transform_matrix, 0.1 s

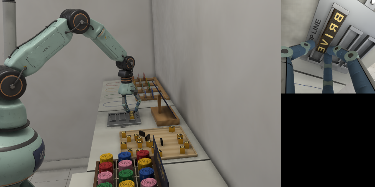R 434 358 850, -1 2 -100, -100 7 1, 20, tips 0 -39 147, 6 2 147, -8 4 147. Base. Camera 403 -1138 1326, 6 96 -25, 99 -8 -6
matrix: -0.067 -0.998 -0.010 0.434 -0.997 0.067 0.025 0.358 -0.024 0.011 -1.000 0.850; gripper: 0.020; thumb: 0.000 -0.039 0.147; index: 0.006 0.002 0.147; middle: -0.008 0.004 0.147
base: 0.000 0.000 0.000

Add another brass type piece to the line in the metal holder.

matrix: -0.288 -0.958 -0.004 0.437 -0.957 0.288 0.026 0.316 -0.024 0.012 -1.000 0.858; gripper: 0.019; thumb: 0.000 -0.038 0.147; index: 0.006 0.003 0.146; middle: -0.007 0.004 0.147
